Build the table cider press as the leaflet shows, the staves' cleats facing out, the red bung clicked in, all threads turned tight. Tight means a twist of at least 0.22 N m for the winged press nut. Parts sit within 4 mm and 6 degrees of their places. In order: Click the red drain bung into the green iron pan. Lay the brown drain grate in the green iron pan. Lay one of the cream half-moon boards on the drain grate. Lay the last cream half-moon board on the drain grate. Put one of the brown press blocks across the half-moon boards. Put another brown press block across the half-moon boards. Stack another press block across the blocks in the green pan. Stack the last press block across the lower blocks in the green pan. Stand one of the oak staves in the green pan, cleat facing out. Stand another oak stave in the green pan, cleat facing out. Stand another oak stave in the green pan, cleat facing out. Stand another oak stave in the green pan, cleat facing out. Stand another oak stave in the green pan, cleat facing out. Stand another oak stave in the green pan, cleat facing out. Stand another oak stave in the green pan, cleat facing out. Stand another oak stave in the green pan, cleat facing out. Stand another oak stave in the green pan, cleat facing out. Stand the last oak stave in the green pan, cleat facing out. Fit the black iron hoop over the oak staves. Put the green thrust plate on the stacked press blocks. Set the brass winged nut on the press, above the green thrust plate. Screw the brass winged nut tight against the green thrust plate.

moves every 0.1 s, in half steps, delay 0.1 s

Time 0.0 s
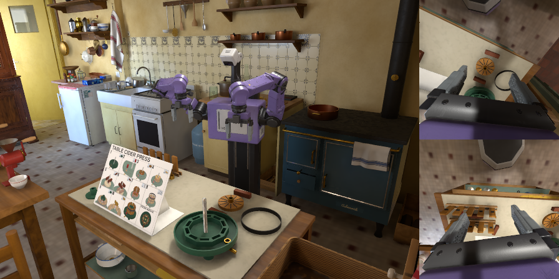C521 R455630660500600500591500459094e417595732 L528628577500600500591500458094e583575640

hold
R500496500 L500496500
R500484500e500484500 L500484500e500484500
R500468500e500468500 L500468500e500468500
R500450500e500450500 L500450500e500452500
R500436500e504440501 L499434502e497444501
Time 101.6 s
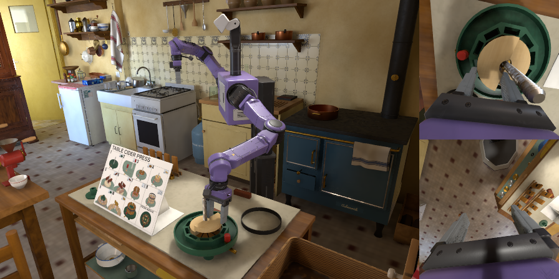C521 R447584721500600500512500401094e489549791 L498677491492599490423500563054e563613554

L496500505497486501500
L495502509497474503500
L495502511497466503500
L495502511499468504500
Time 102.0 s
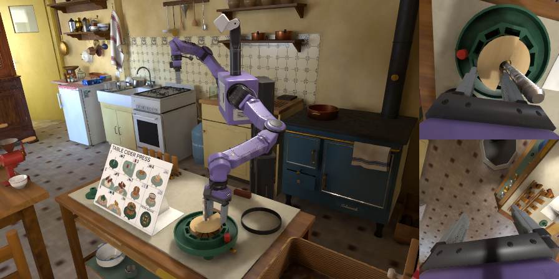C521 R447584721500600500512500401094e489549791 L497677491492599489419500559054e563613554

L496508507499478502500
L497516503501488503500
L500522500506496508500
L503522499512498516500
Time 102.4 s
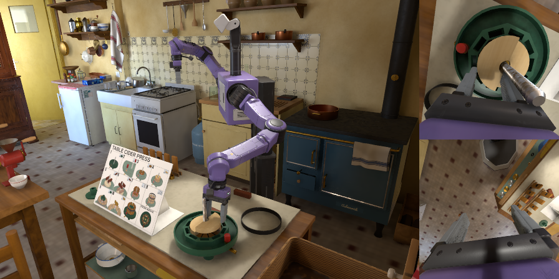C521 R447584721500600500512500401094e489549791 L497678493492599487412499547054e564612555

L503518499515500519500
L502514501515500519500
L500508500e498518508
L500504500
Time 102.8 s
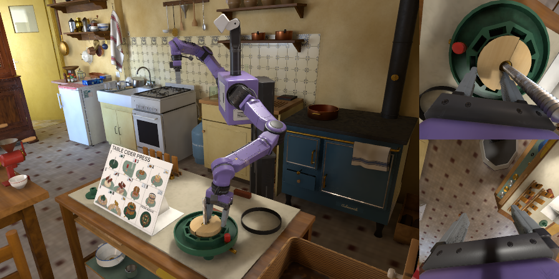C521 R447584721500600500512500401094e489549791 L497682492483598495412487546054e564615556

hold
hold
hold
hold
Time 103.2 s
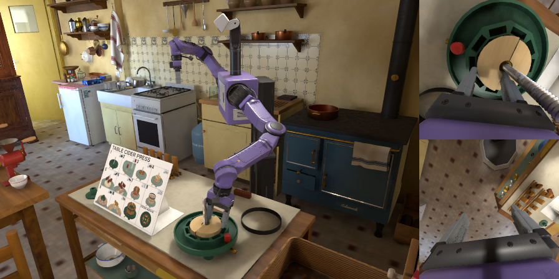C521 R447584721500600500512500401094e489549791 L497682492481598496412485546054e564616556

hold
L500500500500500500512
hold
hold
hold
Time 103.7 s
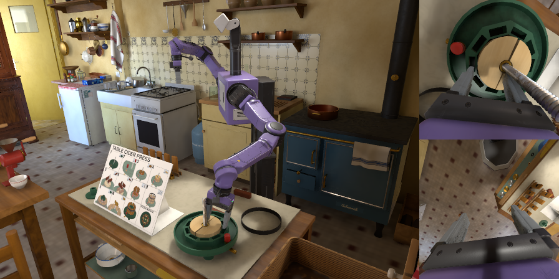C521 R447584721500600500512500401094e489549791 L497682492481598496412485546066e563616556

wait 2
L500468500
L500434500
L500398500e514476496
L499380502500500500482e510476495
L499372502
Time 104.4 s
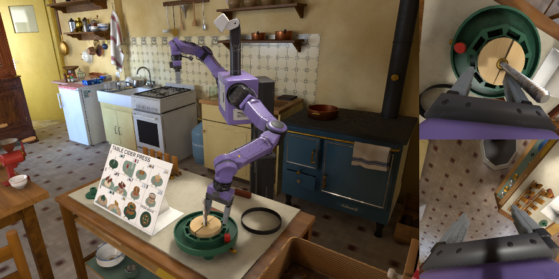C521 R447584721500600500512500401094e489549791 L497674492481598496412485546066e565614556

L501376509503504499500
L512410542506522494500
L524454579512544487500
L538502614517564480500e537504522
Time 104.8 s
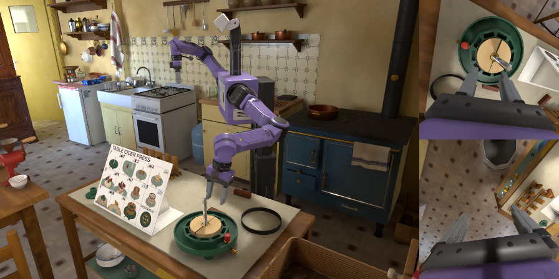C521 R447584721500600500512500401094e489549791 L498654495482598498415485550048e568609556

L546534636518576474500
L549554645517582472500
L552562648516584469500
L552564648512584468500
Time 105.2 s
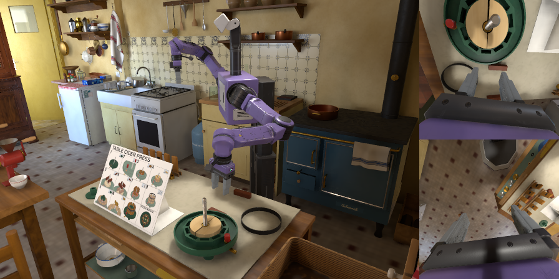C521 R447584721500600500512500401094e489549791 L504658513494599509435489575048e573610559

L555564647510586468500e535500528
L553562644506586466500e530500524
L554562643502586465500e525500520
L553562640498588466500e520498517
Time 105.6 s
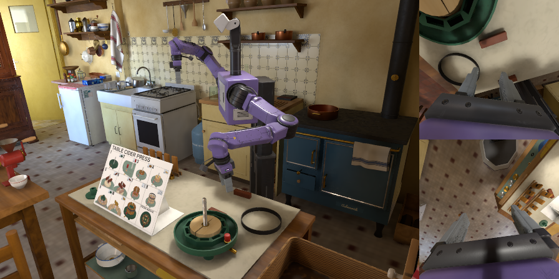C521 R447584721500600500512500401094e489549791 L512667535517598511473494596048e579610563

L551562639494588467500e514492509
L548560636491588470500e502492501
L545558631488584471500e486488483
L538550614488576477500e469486472
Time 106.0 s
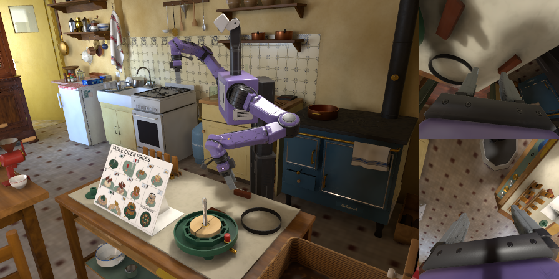C521 R447584721500600500512500401094e489549791 L520678557537593495520498598048e582610565

L529540595489562482500e456488461
L519524560493540489500
L511512533495522494500
hold
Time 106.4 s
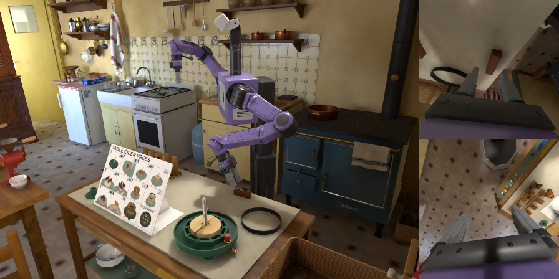C521 R447584721500600500512500401094e489549791 L525685574541587473555500583048e575608560

hold
hold
hold
L500524500
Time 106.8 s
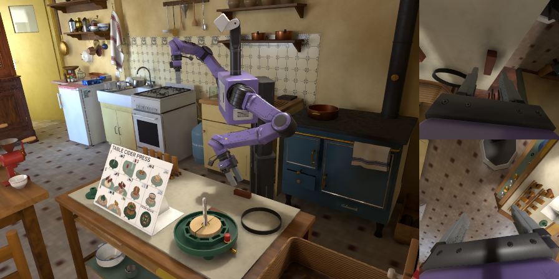C521 R447584721500600500512500401094e489549791 L525685575541587471557500582048e575607559

L500546500e482514492
L500564500e474520490
L498564499e473522492
L498548499
